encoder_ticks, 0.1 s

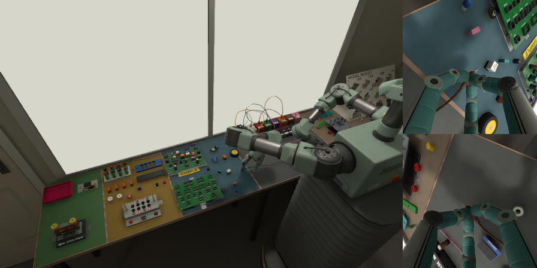R joints 89 5 -124 107 126 -115 53, 375 -135 49, -1 -61 -80, 3 79 -61, 4, tips 0 -7 143, 11 3 145, -11 3 145. L joints 83 40 -119 120 109 -128 41, 387 327 49, 3 60 -80, 3 80 60, 4, tips 0 7 142, 11 -3 145, -11 -3 145. Torso joints 428. Base. Camera -344 837 1099, 70 -25 -67, -35 -94 -2
3060,2105,636,3260,3478,739,2648,4,0,-7,143,11,3,145,-11,3,145,2997,2498,699,3414,3292,595,2512,4,0,7,142,11,-3,145,-11,-3,145,428,0,0,2048

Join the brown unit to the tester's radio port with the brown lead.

3077,2116,647,3275,3488,744,2640,0,0,-2,140,-7,-1,135,6,-1,135,3014,2508,707,3425,3306,600,2502,0,0,3,140,-7,1,135,7,1,135,428,0,0,2048
